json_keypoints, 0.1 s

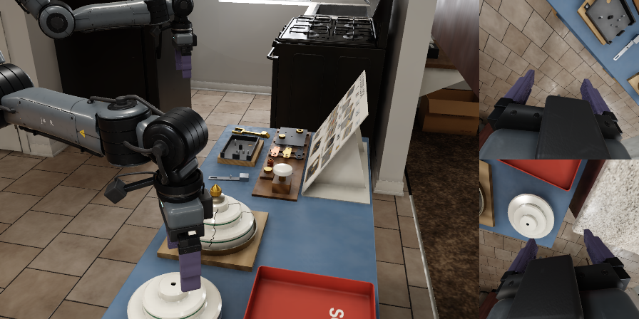R 394 -624 224, 0 0 -100, 0 -100 0, 94. L 590 271 266, 0 0 -100, 0 -100 0, 94. Base. Camera 296 -1180 684, 29 84 -45, 95 -32 1
{"right": {"points": [394.1, -623.5, 343.7, 393.9, -566.5, 223.7, 393.9, -680.5, 223.7]}, "left": {"points": [589.4, 271.1, 386.1, 589.7, 213.9, 266.2, 589.7, 327.9, 266.0]}, "base": [0.0, 0.0, 0.000]}

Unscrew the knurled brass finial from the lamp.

{"right": {"points": [392.8, -623.7, 343.6, 392.7, -566.7, 223.6, 392.7, -680.7, 223.6]}, "left": {"points": [588.8, 270.6, 385.5, 588.8, 213.6, 265.5, 588.9, 327.6, 265.5]}, "base": [13.8, -1.9, 0.093]}
